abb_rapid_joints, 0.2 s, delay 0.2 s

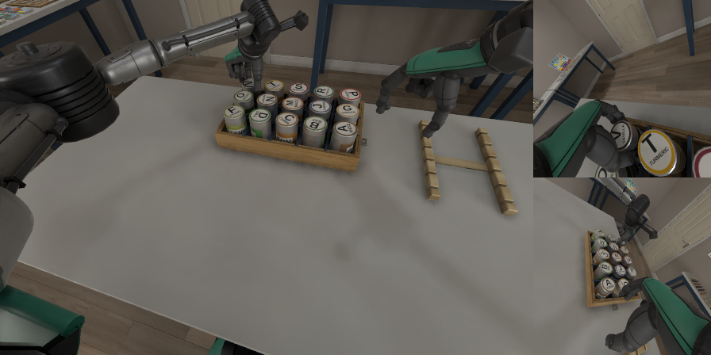R joints 107 53 -91 106 95 -56 0, 534 -98 976, 2 0 -100, 60 80 2, 71, tips 15 4 125, 24 90 126, 7 90 126, -10 40 66, -21 39 60. L joints 94 31 -85 67 47 -85 82, 691 250 894, 0 3 -100, -71 -71 -2, 43, tips 15 -15 124, 24 -74 126, 6 -73 125, -10 -43 56, -22 -42 51. Torso joints 205. Base. Head 17 43. Camera 151 24 1245, 57 22 -79, 29 -96 -5
T_ROB_R: MoveAbsJ [107.4,52.6,-90.9,105.5,94.6,-55.7,0.3], vmax, fine, tool0;
T_ROB_R: g_MoveTo 70.5;
T_ROB_R: Set_thumb [15.2,4.2,124.6];
T_ROB_R: Set_index [23.9,89.7,125.8];
T_ROB_R: Set_middle [6.8,89.8,126.0];
T_ROB_R: Set_ring [-10.0,40.0,65.8];
T_ROB_R: Set_little [-21.3,39.1,59.8];
T_ROB_L: MoveAbsJ [93.7,31.1,-85.3,66.6,46.6,-84.5,82.0], vmax, fine, tool0;
T_ROB_L: g_MoveTo 43.0;
T_ROB_L: Set_thumb [15.0,-15.2,124.3];
T_ROB_L: Set_index [24.0,-73.6,125.6];
T_ROB_L: Set_middle [6.4,-72.8,124.9];
T_ROB_L: Set_ring [-10.1,-43.3,55.8];
T_ROB_L: Set_little [-21.9,-41.6,50.6];
Set_torso [205.0];
Set_base [0.0,0.0,0.0];
Set_head [17.1,43.0];

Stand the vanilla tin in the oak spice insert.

T_ROB_R: MoveAbsJ [107.4,52.5,-90.8,105.5,94.6,-55.8,0.3], vmax, fine, tool0;
T_ROB_R: g_MoveTo 71.2;
T_ROB_R: Set_thumb [15.3,4.3,124.6];
T_ROB_R: Set_index [23.8,89.0,125.7];
T_ROB_R: Set_middle [6.8,89.1,126.0];
T_ROB_R: Set_ring [-10.1,40.0,65.4];
T_ROB_R: Set_little [-21.7,39.7,59.1];
T_ROB_L: MoveAbsJ [93.4,31.0,-85.4,66.6,46.5,-84.4,82.2], vmax, fine, tool0;
T_ROB_L: g_MoveTo 45.3;
T_ROB_L: Set_thumb [14.9,-13.7,124.3];
T_ROB_L: Set_index [23.9,-75.4,125.7];
T_ROB_L: Set_middle [6.4,-74.6,124.9];
T_ROB_L: Set_ring [-10.4,-42.7,56.0];
T_ROB_L: Set_little [-21.4,-41.2,50.8];
Set_head [16.9,42.9];
